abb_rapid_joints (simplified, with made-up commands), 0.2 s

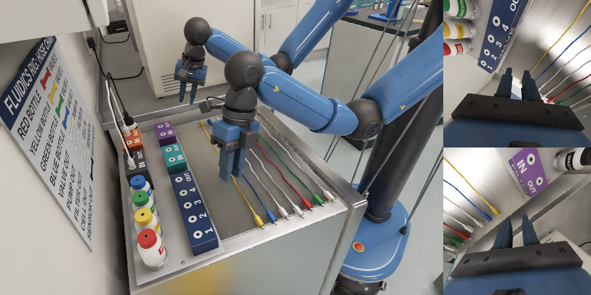R joints -2 39 89 -12 -114 109, 663 -235 114, 23 -19 -95, 88 -37 29, 23. L joints -10 39 86 -13 -114 114, 662 154 110, 23 16 -96, -91 -32 -28, 23. Torso joints 610. Base. Camera 803 557 517, -23 -75 -62, -94 35 -7
T_ROB_R: MoveAbsJ [-2.4,38.8,88.6,-12.4,-113.6,109.5], v10, fine, tool0;
T_ROB_R: g_MoveTo 23.4;
T_ROB_L: MoveAbsJ [-10.5,39.5,86.5,-12.7,-113.6,114.2], v10, fine, tool0;
T_ROB_L: g_MoveTo 23.4;
Set_torso [609.8];
Set_base [0.0,0.0,0.0];

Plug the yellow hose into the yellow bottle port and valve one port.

T_ROB_R: MoveAbsJ [-5.3,37.4,87.7,-19.2,-113.8,103.0], v150, fine, tool0;
T_ROB_L: MoveAbsJ [-10.9,37.5,86.8,-19.0,-113.7,106.1], v150, fine, tool0;
Set_base [0.1,0.1,0.0];
